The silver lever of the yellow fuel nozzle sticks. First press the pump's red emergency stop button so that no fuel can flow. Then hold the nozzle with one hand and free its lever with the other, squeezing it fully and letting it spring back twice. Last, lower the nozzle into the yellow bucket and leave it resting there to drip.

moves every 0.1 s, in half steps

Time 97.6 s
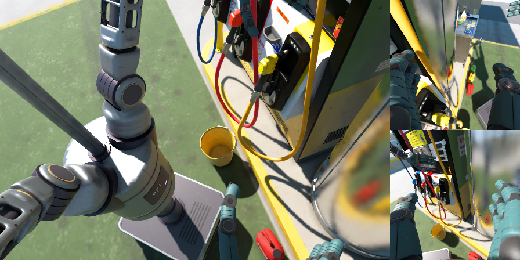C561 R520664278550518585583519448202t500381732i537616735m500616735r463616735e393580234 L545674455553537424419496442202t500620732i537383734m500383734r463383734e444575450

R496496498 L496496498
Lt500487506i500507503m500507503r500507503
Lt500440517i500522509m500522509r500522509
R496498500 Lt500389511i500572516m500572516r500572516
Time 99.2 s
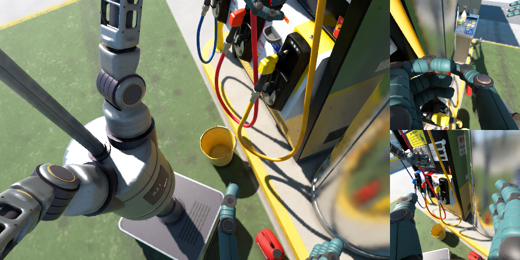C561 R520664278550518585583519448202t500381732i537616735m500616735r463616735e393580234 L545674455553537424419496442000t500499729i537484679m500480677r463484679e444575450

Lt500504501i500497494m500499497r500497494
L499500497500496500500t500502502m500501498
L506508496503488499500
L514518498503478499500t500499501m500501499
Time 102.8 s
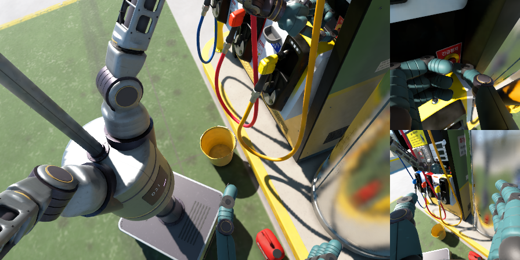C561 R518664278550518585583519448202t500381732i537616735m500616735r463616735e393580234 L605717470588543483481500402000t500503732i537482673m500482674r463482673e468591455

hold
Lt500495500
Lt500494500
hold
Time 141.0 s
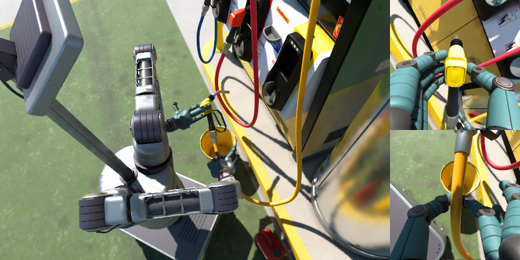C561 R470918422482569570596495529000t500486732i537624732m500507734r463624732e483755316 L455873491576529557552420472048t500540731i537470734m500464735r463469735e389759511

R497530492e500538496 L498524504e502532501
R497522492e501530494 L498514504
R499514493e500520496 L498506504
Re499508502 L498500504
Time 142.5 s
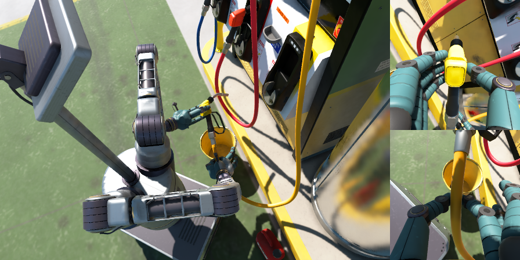C561 R466917419482571568596498528000t500486731i537624732m500507734r463624732e484755313 L451878492576536554554418479048t500540731i537470734m500464735r463469735e392758512

R457426465484502510500e494398517 L462504517471500510500e576426504
R458424468483502512500e487392536 L463512520467500513500e577428498
R461424474483504512500e479388556 L470516521467500513500e585432495
R468426480483506512500e469384576 L477518520467502513500e591438492
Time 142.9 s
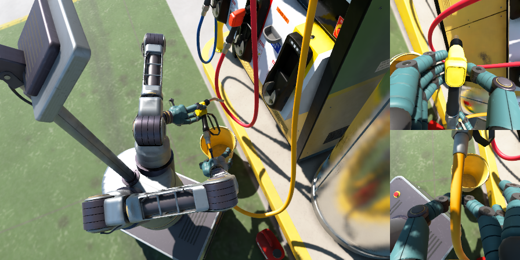C561 R458902414479578559597508524000t500486731i537624732m500507734r463624732e482734315 L445881494574552543558419499048t500540731i537470734m500464735r463469735e408743512

R474430485485506513500 L488524521468504515500e594440486
R480432490485508513500 L496526522469506518500e585436482
R484444496485512513500 L505536521471508519500e576444482
R488456501485514513500 L511546519472510520500e564460483
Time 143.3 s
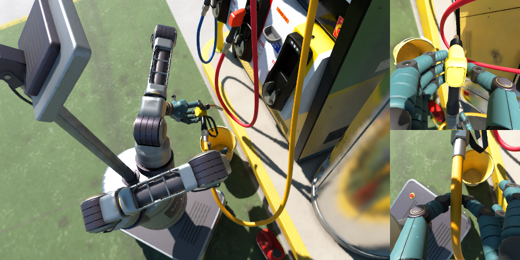C561 R454891413477582552597517516000t500486731i537624732m500507734r463624732e474713331 L444887496570566526565425515048t500540731i537470734m500464735r463469735e424731509

R493470505487516513500t500523489 L520558519474512521500e563476485
R497480510487516513500 L525564517474514521500e565492485
R500490513488518512500 L530568517477516520500e557512488
R502496519487520509500 L530570515479516521500e549520491
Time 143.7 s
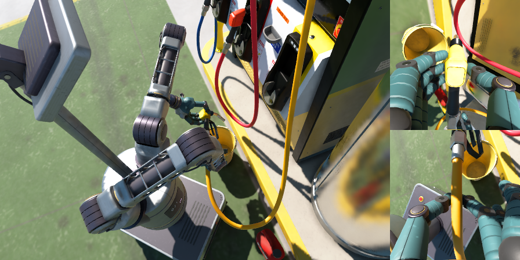C561 R453888416475585546596529500000t500486731i537624732m500508734r463624732e465706348 L450903497561579501576440524048t500541731i537471734m500464735r463470735e435730507

R498498521488520507500 L530568515481518520500e544526493
R498496526490520506500 L530564517484520519500e554536491
R497500528490520506500 L526562515484520519500e557544488
R498502526493520505500 L527558513487518518500e558550486
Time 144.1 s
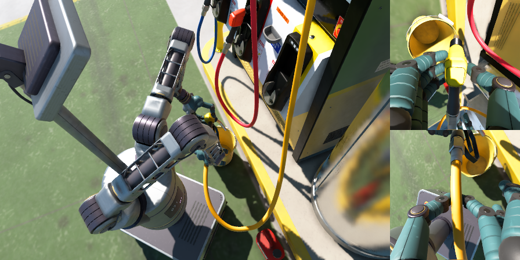C561 R453889421475587542592534483000t500486731i537624732m500508734r463624732e459706360 L456918499550585480586455523048t500541731i537471734m500464735r463470735e445738505

R497506525493520505500 L523556512490518515500e554556486
R499506524494520504500 L524550510492518512500
R501506525494518504500 L522550509492518512500
R501506525495518502500 L521552506491518513500
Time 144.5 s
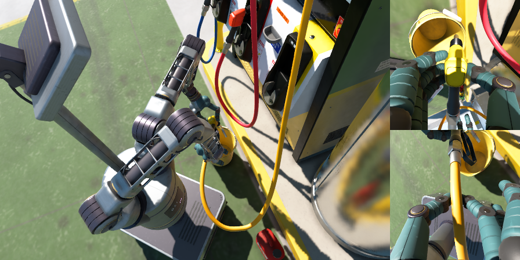C561 R452893426477589540588537470000t500486731i537624732m500508734r463624732e455708368 L460929500539586467592465517048t500541731i537471734m500464735r463470735e456750502

R501502525495516502500 L519542507493516510500
R501498521496512500500 L516540504499512511500t500482495i500510497m500511497r500512496
R500494513498508499500 L507524504t500492498i500504499m500505499r500505498
L504506500504504500500t500501500i500499500m500499500r500499500
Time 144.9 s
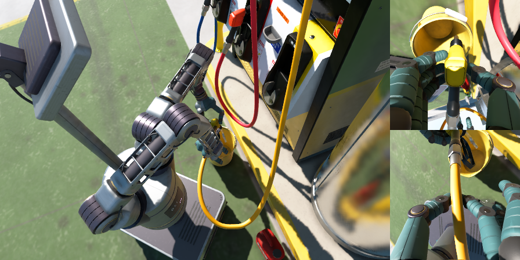C561 R453896432478590538583537459000t500487731i537624732m500508735r463624732e452710374 L464940500527587459596475511049t500541731i537470734m500464735r463470735e464760498

R499488497 L496494503t500501500
Lt500501500i500499500m500498500r500498500
R500488496501500498500 Lt500502500i500498500m500498500r500498500
Lt500504500i500495500m500495500r500496500
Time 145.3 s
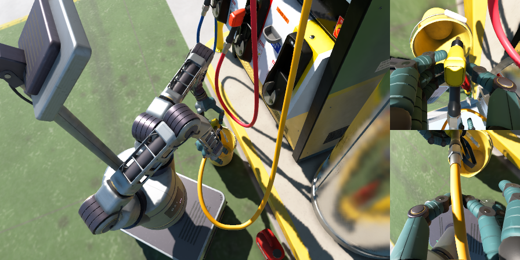C561 R453896431479590538583537459000t500487731i537624732m500508735r463624732e452710374 L464940500528587460596474509054t500543731i537468735m500461735r463466735e464760498

L497496501500500500500t500511500i500485500m500491500r500486499
L498496499t500508501r500483499
Lt500504501r500487499
Lt500499500m500499499r500497500
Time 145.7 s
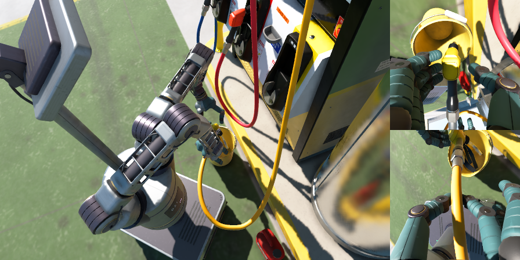C561 R453896431478590538583537459000t500487731i537624732m500508735r463624732e452710374 L464940501527587460596474509070t500551732i537455735m500453735r463452735e464760498

Lt500498500r500502500
Lr500503500
Lr500502500
hold
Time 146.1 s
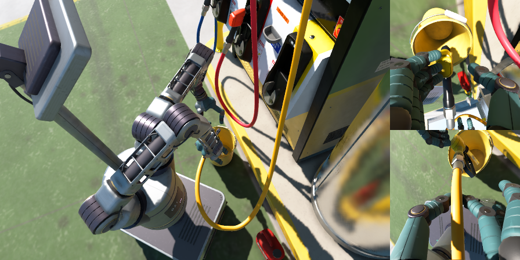C561 R452896431478590538583537459000t500487731i537624732m500508735r463624732e452710374 L464940500527587460596474509069t500550732i537453735m500453734r463452735e464760498

hold
hold
L496486504
L490472511
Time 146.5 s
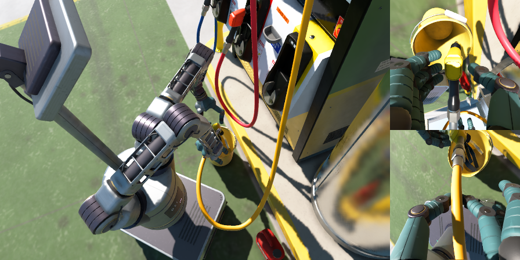C561 R453896431479590538583537459000t500487731i537624732m500509735r463624732e452710374 L464939501527587460596474509069t500550732i537453735m500453734r463453735e464759498

L486454520
L482442522
L480436526
L478438527
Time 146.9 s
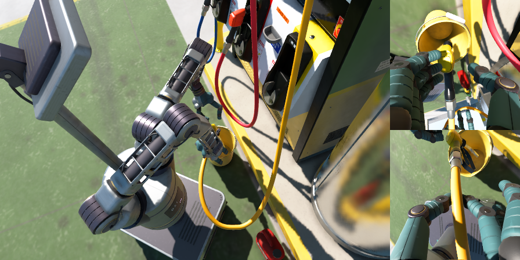C561 R453896431478590538583537459000t500487731i537624732m500509735r463624732e452710374 L460928505527588461596474509069t500550732i537453735m500453734r463453735e462750499

L481446524
L485458517
L489476508
hold
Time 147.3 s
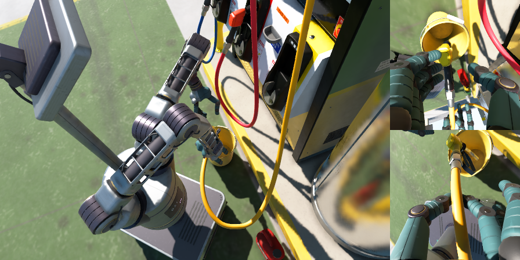C561 R453896431478590538583537459000t500487731i537624732m500509735r463624732e452710374 L458920509527588461596474509069t500550732i537453735m500453734r463453735e461744499

L498496499
hold
hold
hold
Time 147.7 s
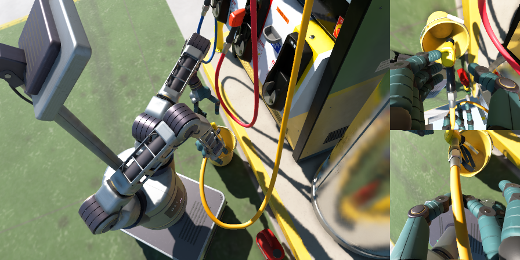C561 R453896431478590538583537459000t500487731i537624732m500508735r463624732e452710374 L458920510527587460596474509069t500550732i537453735m500453734r463453735e461744499

hold
hold
hold
hold
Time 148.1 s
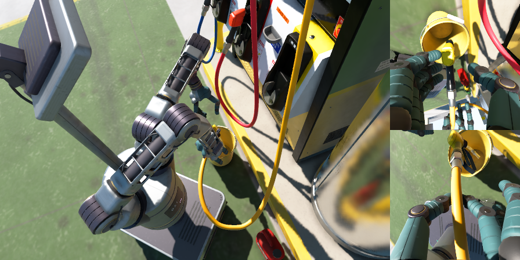C561 R453896431478590538583537459000t500487731i537624732m500509735r463624732e452710374 L458920509527587460596474509069t500550732i537453735m500453734r463453735e461744499

hold
hold
hold
hold
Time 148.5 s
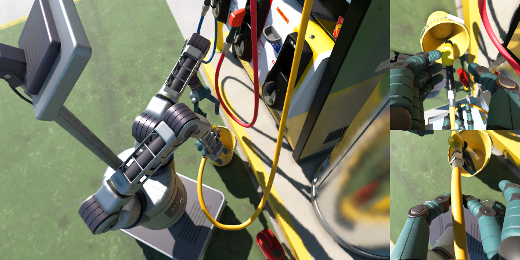C561 R453896431478590538583537459000t500487731i537624732m500509735r463624732e452710374 L458920509527587460596474509069t500550732i537453735m500453734r463453735e461744499

hold
hold
hold
hold
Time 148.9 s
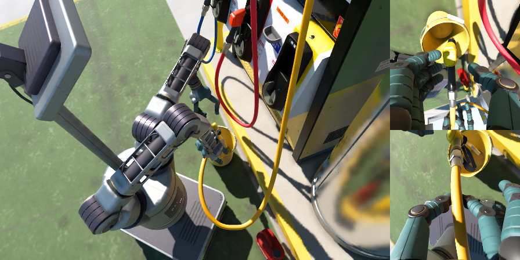C561 R453896431479590538583537459000t500487731i537624732m500509735r463624732e452710374 L458920509527587460596474509069t500550732i537453735m500453734r463453735e461744499

hold
hold
hold
hold
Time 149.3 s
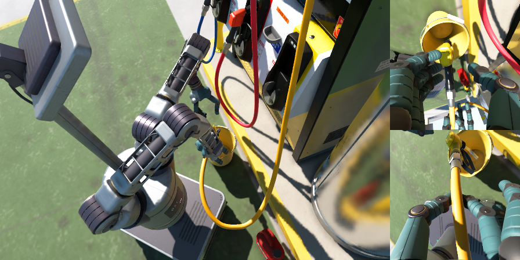C561 R453896431478590538583537459000t500487731i537624732m500509735r463624732e452710374 L458920509527587460596474509069t500550732i537453735m500453734r463453735e461744499

hold
hold
hold
hold
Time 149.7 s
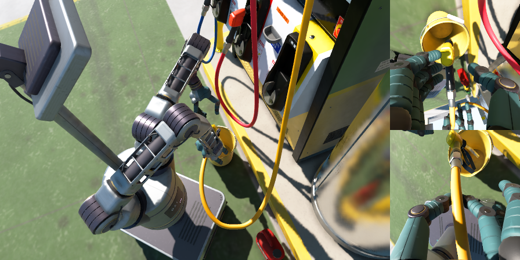C561 R453896431478590538583537459000t500487731i537624732m500509735r463624732e452710374 L458920509527587460596474509069t500550732i537453735m500453734r463453735e461744499

hold
hold
hold
hold
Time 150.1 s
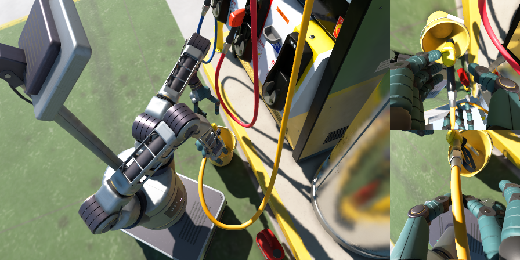C561 R453896431478590538583537459000t500487731i537624732m500509735r463624732e452710374 L458920509527587460596474509069t500550732i537453735m500453734r463453735e461744499

hold
hold
hold
hold
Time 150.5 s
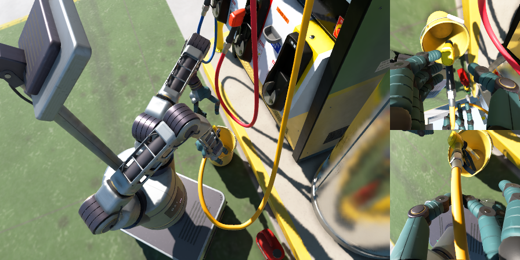C561 R453896431478590538583537459000t500487731i537624732m500509735r463624732e452710374 L458920509527587460596474509069t500550732i537453735m500453734r463453735e461744499

hold
hold
hold
hold
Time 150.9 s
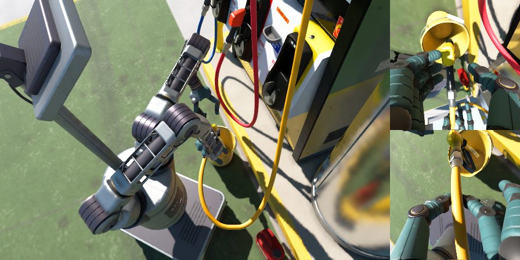C561 R453896431478590538583537459000t500487731i537624732m500509735r463624732e452710374 L458920509527587460596474509069t500550732i537453735m500453734r463453735e461744499

hold
hold
hold
hold
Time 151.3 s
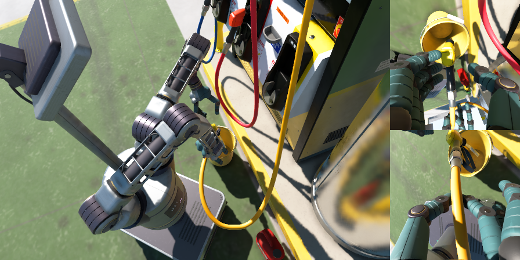C561 R453896431478590538583537459000t500487731i537624732m500509735r463624732e452710374 L458920509527587460596474509069t500550732i537453735m500453734r463453735e461744499

hold
hold
hold
hold
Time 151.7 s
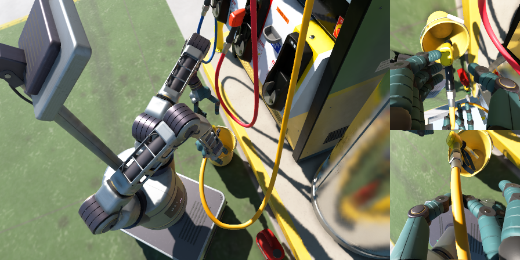C561 R453896431478590538583537459000t500487731i537624732m500509735r463624732e452710374 L458920509527587460596474509069t500550732i537453735m500453734r463453735e461744499

hold
hold
hold
hold
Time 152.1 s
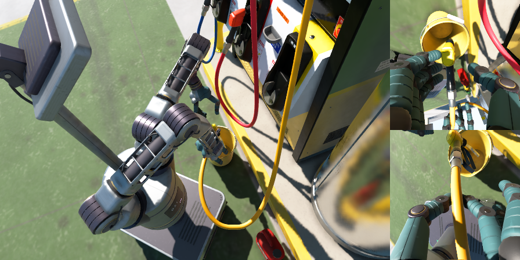C561 R453896431478590538583537459000t500487731i537624732m500509735r463624732e452710374 L458920509527587460596474509069t500550732i537453735m500453734r463453735e461744499

hold
hold
hold
hold
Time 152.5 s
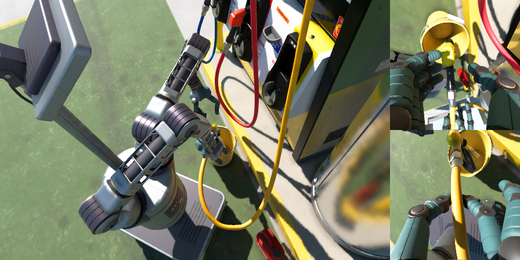C561 R453896431478590538583537459000t500487731i537624732m500509735r463624732e452710374 L458920509527587460596474509069t500550732i537453735m500453734r463453735e461744499

hold
hold
hold
hold
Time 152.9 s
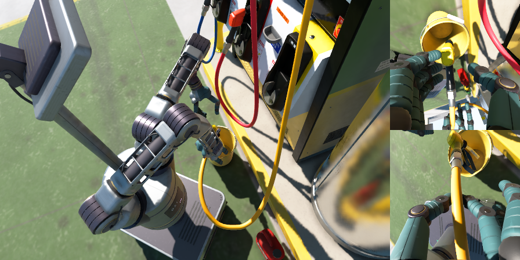C561 R453896431478590538583537459000t500487731i537624732m500509735r463624732e452710374 L458920509527587460596474509069t500550732i537453735m500453734r463453735e461744499

hold
hold
hold
hold
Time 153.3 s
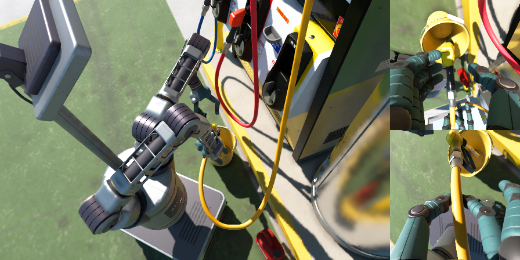C561 R453896431478590538583537459000t500487731i537624732m500509735r463624732e452710374 L458920509527587460596474509069t500550732i537453735m500453734r463453735e461744499

hold
hold
hold
hold
